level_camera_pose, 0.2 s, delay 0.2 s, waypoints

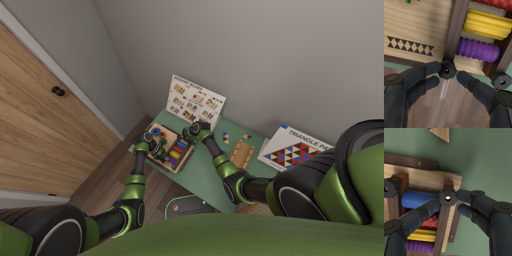R -15 927 409, 1 100 0, 96 -1 -29, 23, tips 0 -21 144, 12 18 145, -12 20 146. L -190 928 293, -1 100 1, 91 2 -41, 22, tips 0 21 144, 12 -18 146, -12 -19 146. Base. Camera 1025, 0 87 48, 100 0 0
R496732352501600500596499471023t500500500i500500500m500500500 L452732323499600501591502459022t500500500i500500500m500500500 B500500500

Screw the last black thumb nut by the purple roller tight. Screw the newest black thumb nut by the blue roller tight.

R496732352500600501569500572027t500497501i500503501m500501500 L452732324499600501578500563027t500501501i500496500m500496501
